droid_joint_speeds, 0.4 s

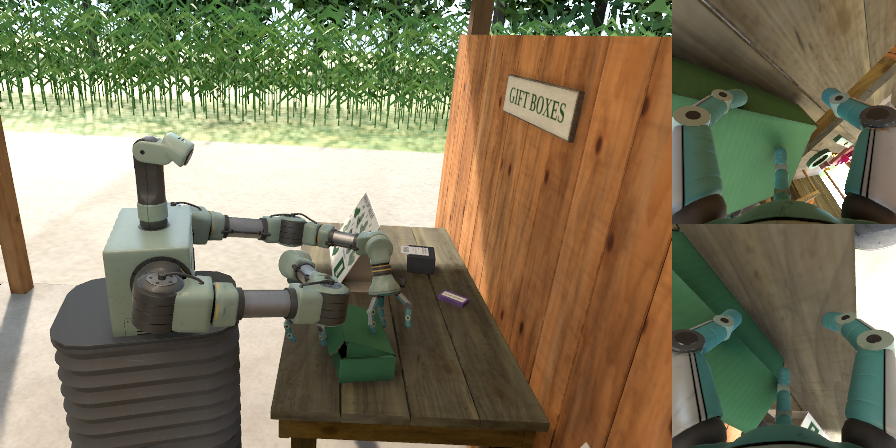R joints 81 -2 -98 98 101 -107 22, 431 100 62, 22 -2 -97, -39 92 -11, 98, tips 0 -60 146, 48 28 147, -48 27 147. L joints 78 16 -77 53 -108 84 -24, 655 41 102, 6 -47 -88, 85 -44 30, 99, tips 0 55 147, 46 -28 146, -52 -36 146. Torso joints 384. Base. Camera 145 -1127 904, 25 90 -36, 97 -25 5

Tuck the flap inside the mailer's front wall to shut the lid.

[0.08, 0.02, 0.04, -0.08, 0.02, -0.02, -0.10, 0.37, 0.000, 0.026, 0.001, -0.012, -0.008, 0.000, 0.015, -0.006, -0.001, -0.01, -0.03, 0.06, -0.17, 0.12, 0.05, -0.12, 0.31, 0.000, 0.000, 0.000, 0.001, -0.002, 0.000, 0.010, 0.015, 0.003, 0.000, 0.000, 0.000, 0.000]
